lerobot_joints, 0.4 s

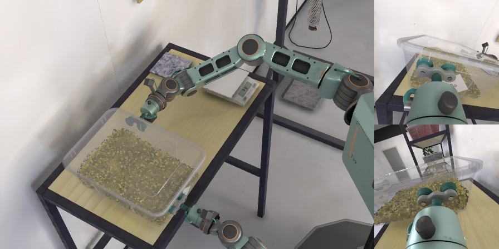R joints 102 49 46 62 -42 -24 116, 770 -355 137, 73 69 3, 69 -73 0, 0. L joints 75 26 100 90 -7 14 75, 711 -38 136, 69 -72 10, -72 -69 1, 0. Torso joints 675. Camera 775 782 1459, -10 -63 -77, -97 23 -7
{"right_j1.pos": 101.9, "right_j2.pos": 48.8, "right_j3.pos": 46.2, "right_j4.pos": 61.8, "right_j5.pos": -41.6, "right_j6.pos": -24.4, "right_j7.pos": 116.2, "right_grip.pos": 0, "left_j1.pos": 74.7, "left_j2.pos": 26.3, "left_j3.pos": 99.8, "left_j4.pos": 89.9, "left_j5.pos": -7.1, "left_j6.pos": 14.5, "left_j7.pos": 74.8, "left_grip.pos": 0, "t1.pos": 674.9}

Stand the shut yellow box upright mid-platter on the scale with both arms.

{"right_j1.pos": 118.6, "right_j2.pos": 61.0, "right_j3.pos": 34.3, "right_j4.pos": 81.1, "right_j5.pos": -36.8, "right_j6.pos": -18.9, "right_j7.pos": 109.2, "right_grip.pos": 0, "left_j1.pos": 76.5, "left_j2.pos": 24.2, "left_j3.pos": 101.6, "left_j4.pos": 93.8, "left_j5.pos": -2.8, "left_j6.pos": 16.1, "left_j7.pos": 76.0, "left_grip.pos": 0, "t1.pos": 674.3}
